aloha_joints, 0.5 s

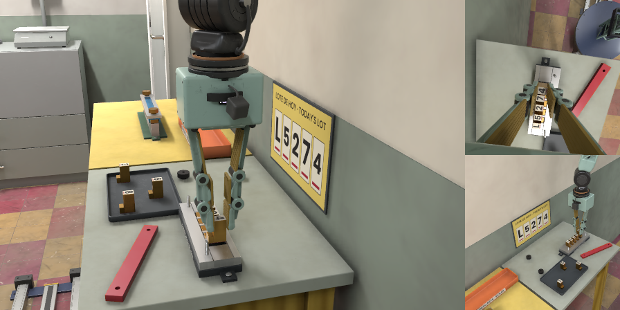R joints 56 37 128 1 15 -56, 365 -490 82, 0 0 -100, 1 100 0, 21. Torso joints 163. Camera -301 -327 443, 90 -25 -35, -27 -96 0
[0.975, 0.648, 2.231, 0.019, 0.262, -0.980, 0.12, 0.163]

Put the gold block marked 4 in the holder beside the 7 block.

[0.975, 0.669, 2.231, 0.021, 0.241, -0.983, 0.09, 0.163]
